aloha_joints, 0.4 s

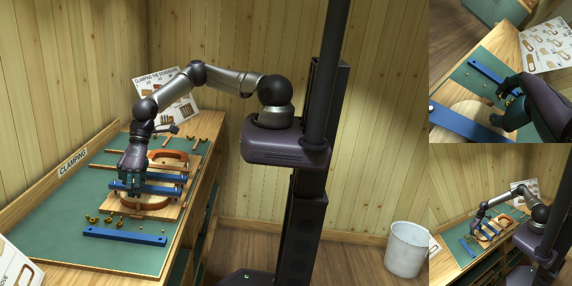R joints 33 90 80 106 -80 46 -22, 443 252 107, 0 -1 -100, 2 100 -1, 38, tips 15 20 124, 24 73 125, 6 74 126, -10 40 66, -22 39 59. Torso joints 837. Base. Camera 125 1067 647, 11 -91 -41, -99 -14 5
[0.578, 1.569, 1.401, 1.851, -1.395, 0.799, -0.383, 0.40, 0.015, 0.020, 0.124, 0.024, 0.073, 0.125, 0.006, 0.074, 0.126, -0.010, 0.040, 0.066, -0.022, 0.039, 0.059, 0.837, 0.000, 0.000, 0.000]

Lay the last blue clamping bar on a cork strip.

[0.282, 1.580, 1.354, 1.684, -1.478, 0.719, -0.214, 0.40, 0.015, 0.021, 0.125, 0.024, 0.073, 0.125, 0.006, 0.073, 0.125, -0.010, 0.040, 0.066, -0.021, 0.039, 0.059, 0.836, 0.000, 0.000, 0.000]
